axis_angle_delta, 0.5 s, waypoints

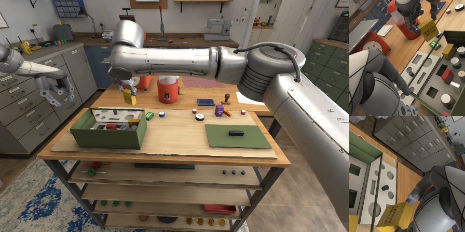R 661 216 1035, 30 -16 -94, 47 88 0, 26, tips 14 21 134, 16 78 135, 7 48 68, -11 46 60. L 560 407 1044, 0 0 -100, -88 47 0, 10, tips 15 -32 134, 16 -70 136, 7 -47 80, -11 -44 71. Base. Head 3 36. Camera 142 7 1301, 81 4 -59, 5 -100 0

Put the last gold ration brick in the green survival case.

right position: -2.4 4.7 -1.5; rotation: 0.01 0.00 1.00 21.9; gripper: 1.0; thumb: 0.1 1.4 -0.3; index: 0.2 -1.3 -0.3; middle: 0.0 0.0 0.0; ring: 0.0 -0.1 0.0
left position: 0.0 0.0 0.0; gripper: 0.9; thumb: 0.0 0.1 0.0; index: 0.0 0.0 0.0; middle: 0.0 0.0 0.0; ring: 0.0 0.0 0.0
base: 0.0 0.0 0.0
